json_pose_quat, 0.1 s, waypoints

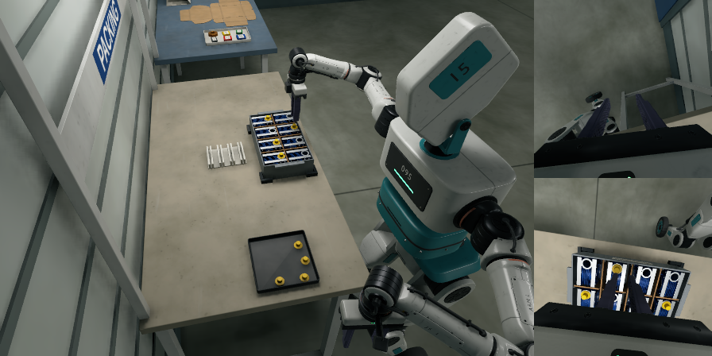R 255 -603 153, 1 0 -100, 8 100 0, 24. L 412 318 146, 0 0 -100, 97 -25 0, 60. Base. Camera 714 596 1038, -19 -69 -70, -96 28 -1
{"right": {"position": [0.255, -0.603, 0.153], "rotation": [0.003, 0.041, 0.999, 0.001], "gripper": 0.024}, "left": {"position": [0.412, 0.318, 0.146], "rotation": [0.000, -0.792, -0.611, -0.001], "gripper": 0.060}, "base": [0.000, 0.000, 0.000]}

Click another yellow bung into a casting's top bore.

{"right": {"position": [0.263, -0.578, 0.158], "rotation": [0.001, 0.043, 0.999, 0.001]}, "left": {"position": [0.412, 0.317, 0.145], "rotation": [-0.001, -0.791, -0.612, 0.001]}}
